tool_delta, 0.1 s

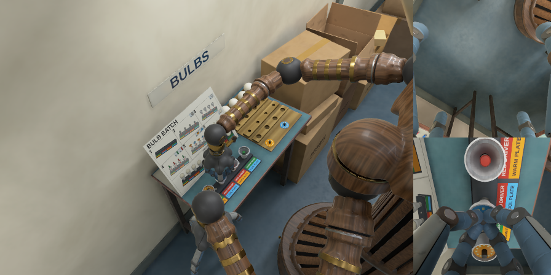R -69 1131 680, -1 100 0, 7 0 -100, 6, tips 0 -11 178, 13 2 179, 0 14 179, -12 1 178. L -73 957 314, 0 100 0, 67 0 75, 195, tips 0 110 179, 110 0 179, 0 -110 179, -110 0 179. Base. Camera 1219, -9 78 62, 99 11 0

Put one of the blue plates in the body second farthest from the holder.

R502502523500501500494t500510494i482498490m500483490r516499491 L501499501500500500500 B500500500
